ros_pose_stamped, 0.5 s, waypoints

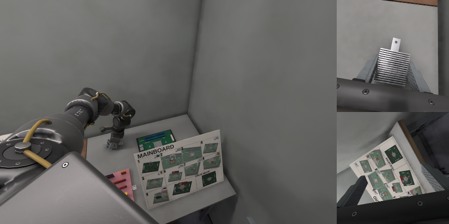R 328 -127 980, 67 53 -51, -51 -16 -84, 110. L 361 648 846, -34 36 -87, 72 70 0, 55. Base. Head 34 43. Camera 119 47 1624, 60 41 -69, 57 -82 0
right_pose: {position: {x: 0.3277, y: -0.1271, z: 0.9797}, orientation: {x: -0.743, y: 0.451, z: -0.171, w: 0.464}}
right_gripper: {position: 0.1100}
left_pose: {position: {x: 0.3612, y: 0.6481, z: 0.8457}, orientation: {x: -0.377, y: -0.890, z: -0.100, w: 0.234}}
left_gripper: {position: 0.0552}
base: {forward: 0.0000, left: 0.0000, turn_left: 0.000}
head: {pan: 0.602, tilt: 0.758}

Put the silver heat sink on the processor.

right_pose: {position: {x: 0.3271, y: -0.1275, z: 0.9798}, orientation: {x: -0.743, y: 0.451, z: -0.171, w: 0.464}}
left_pose: {position: {x: 0.3961, y: 0.5969, z: 0.9078}, orientation: {x: -0.649, y: -0.746, z: -0.022, w: 0.149}}
left_gripper: {position: 0.0454}
base: {forward: 0.0001, left: 0.0000, turn_left: 0.000}
